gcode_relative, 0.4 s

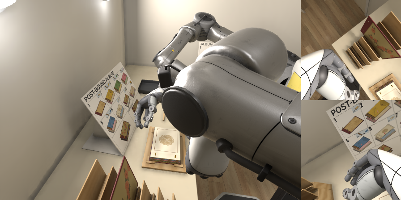R 622 38 997, 5 84 -54, 78 -37 -50, 15, tips 16 35 134, 25 66 135, 7 66 135, -11 43 71. L 477 252 1124, 2 -76 -65, 2 -65 76, 10, tips 15 -31 134, 17 -69 135, 7 -47 80, -11 -43 71. Base. Camera 533 548 1411, 11 -85 -52, -99 -15 4

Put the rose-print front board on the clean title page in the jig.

T1 G91 G1 X11.6 Y71.5 Z0.9 A3.7 B-13.2 C3.2 S15.0
T2 G91 G1 X0.0 Y0.0 Z0.0 A0.0 B0.0 C0.0 S10.6
